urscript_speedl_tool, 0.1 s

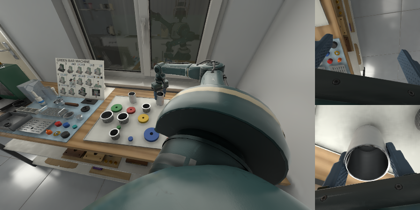R 17 446 625, 0 100 1, -85 0 -52, 60. L -405 166 114, 0 100 0, -50 0 -87, 110. Base. Head -60 40. Camera 517, 0 64 77, 100 0 0

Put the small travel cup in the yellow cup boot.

speedl(in_tool([0.013, -0.004, -0.070, 0.00, 0.00, 0.00]), a=5) # right
rq_move(141) # right
speedl(in_tool([0.000, 0.000, 0.000, 0.00, 0.00, 0.00]), a=5) # left
rq_move(0) # left
set_base([0.000, 0.000, 0.00])
set_head([0.00, 0.00])
